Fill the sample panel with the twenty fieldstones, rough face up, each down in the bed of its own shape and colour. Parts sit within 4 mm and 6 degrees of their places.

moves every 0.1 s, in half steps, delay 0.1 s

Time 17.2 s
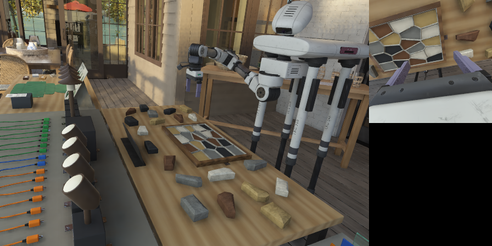C520 R519586597501600500458500591110e573541668

hold
hold
hold
R492504498500506500468
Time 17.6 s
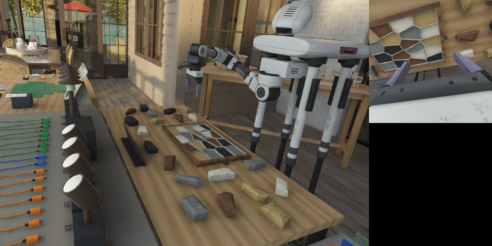C520 R519586597501600500458500591110e573541668

R480512497500516500500
R453528490500536500500
R428544483500558500500
R407556478499574502500e439526457
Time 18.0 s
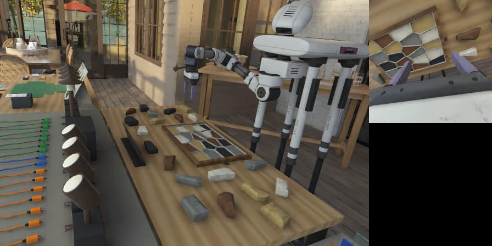C520 R510592595501600500481500598086e567542664

R397562475499582502500e432538451
R393564474499584502500
R393564476499584502500
R393564476499586502500
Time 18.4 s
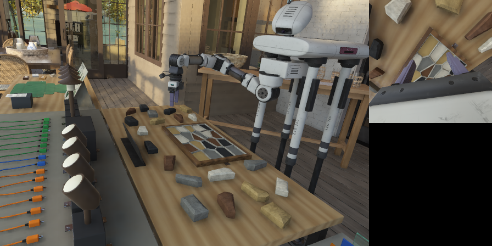C520 R492603591501600500532500595078e557548656

R393564476499586502500e439530424
R393566474499586502500e444532419
R393564474499584502500e448538412
R401560476499578502500
